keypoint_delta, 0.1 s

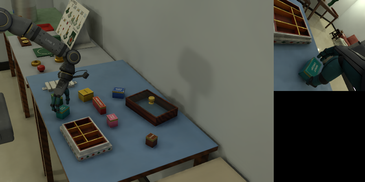R -299 721 1099, 0 100 0, -44 0 -90, 60, tips 12 3 104, 20 76 105, 5 75 105. Base. Camera 771, 2 50 87, 100 -3 0

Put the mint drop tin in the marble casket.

R500514499497500494505501510t500505500i500495500m500495500 B500500500
